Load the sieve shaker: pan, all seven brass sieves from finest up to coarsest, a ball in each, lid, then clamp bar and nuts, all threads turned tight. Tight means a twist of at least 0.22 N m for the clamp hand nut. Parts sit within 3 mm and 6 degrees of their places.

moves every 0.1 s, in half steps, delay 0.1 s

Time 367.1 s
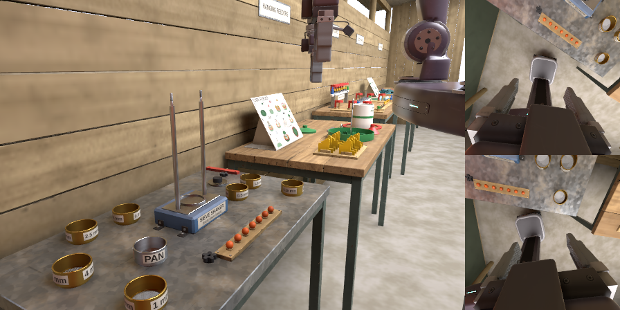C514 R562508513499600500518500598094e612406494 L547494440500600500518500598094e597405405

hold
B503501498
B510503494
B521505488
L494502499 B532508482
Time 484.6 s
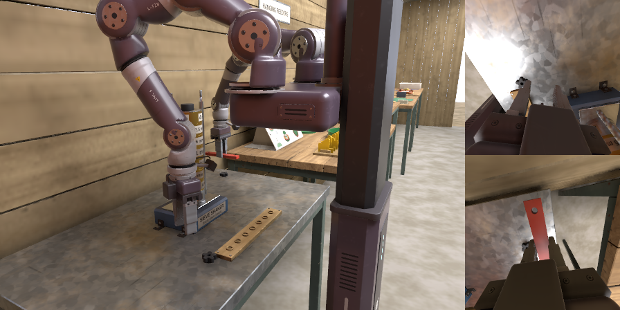C514 R486592619500600500551500586026e513484581 L468592440500600500445500584046e442471442

B480511500
B471516500
B472516500
R503494494 B483510500
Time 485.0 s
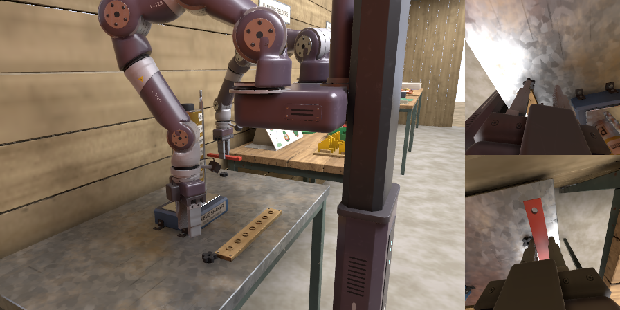C514 R489593613500600500551500586026e517484574 L472592434500600500445500584046e446471435

hold
hold
hold
hold
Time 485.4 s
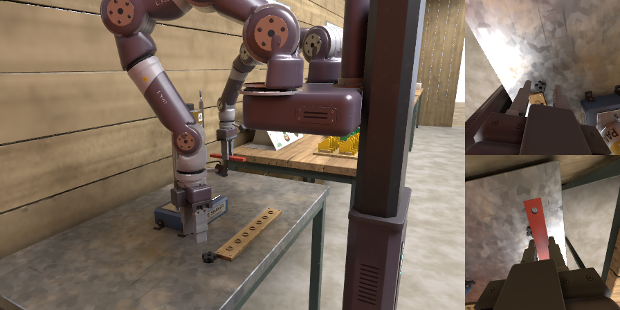C514 R492593608500600500551500586026e520484570 L474592429500600500445500584046e448471431

hold
hold
hold
hold
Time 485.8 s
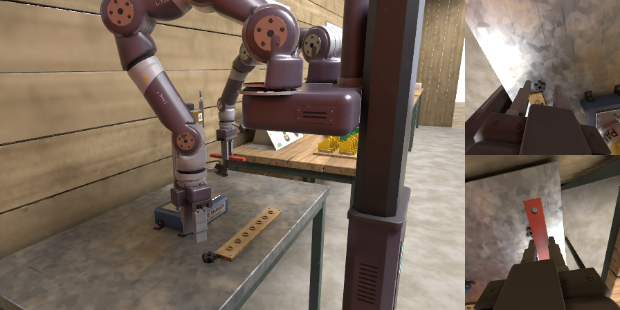C514 R492592607500600500551500586026e520484570 L474592428500600500445500584046e448471431

hold
hold
R505478469500494500500 L517520506
R510458439500490500500 L532544515500502500500
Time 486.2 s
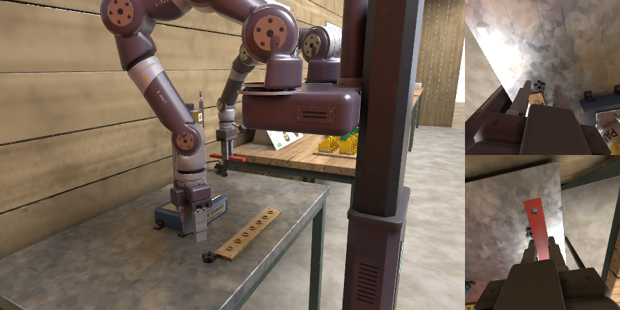C514 R492592608500600500551500586026e520484570 L474592429500600500445500584046e448471431

R514440418500486500500 L538558516
R515436410498484500500 L535560512500502500500
R515434406498484498500 L523550508
R515434406498484498500 L510538503
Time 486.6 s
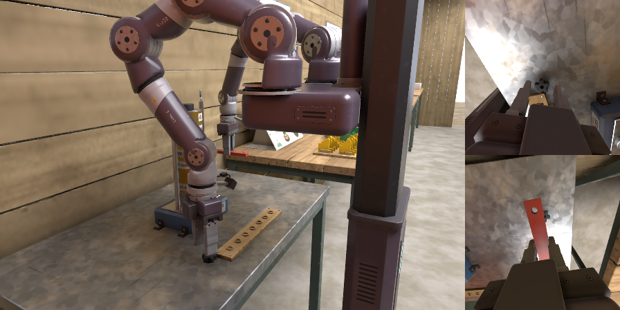C514 R494582593499600501543499591026e518465565 L481604432500600500446501584046e450485438

R515434406498484498500 L504524500
R516434404498484500500 L502510500502500500476
R517434406498484500500 L502502500
R517434406498482500500
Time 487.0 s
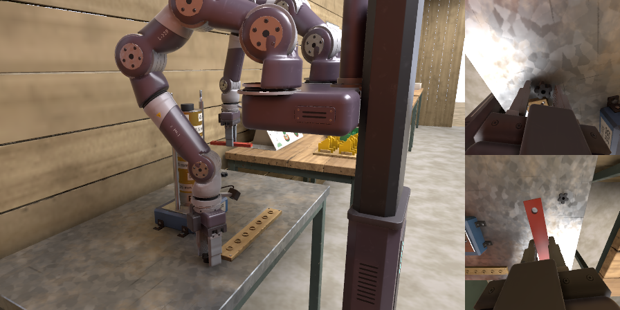C514 R497569573499600501532499595026e517448554 L482609433501600500446500584038e450491440

R515436406498482498500
R515436406500484498500
R515436406500484498500
R515436406498484500500 L500496500
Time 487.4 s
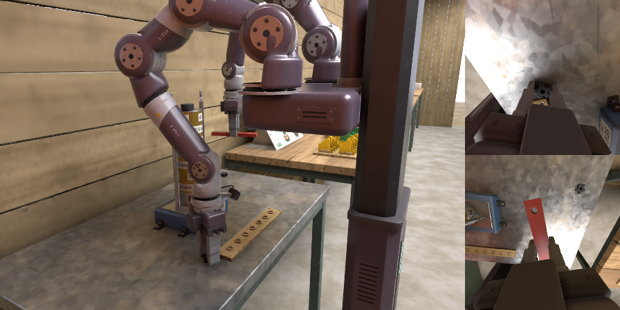C514 R500555554500600501520499598026e519433540 L482609433501600500446500584033e450491439

R515434406498484500500 L500470500
R515434406498484498500 L500440500
R515436406498484498500 L498416504500494502500
R515436408498482500500 L497406508500486500500
